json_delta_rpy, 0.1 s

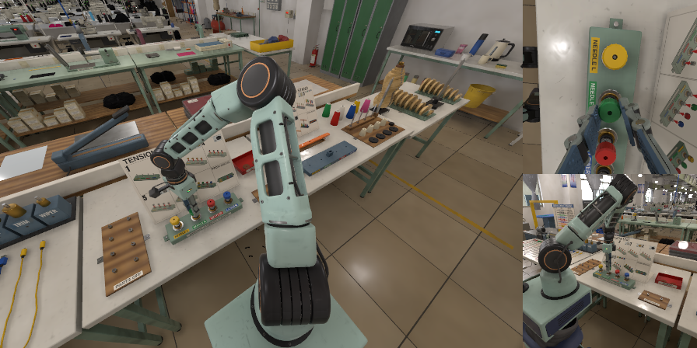R 486 83 101, 0 0 -100, 94 34 0, 31. Base. Camera -13 89 725, 58 -39 -71, -56 -83 0

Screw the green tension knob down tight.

{"arm": {"rotation": {"roll": -0.2, "pitch": -0.4, "yaw": -12.9}, "grip": 0.19}}
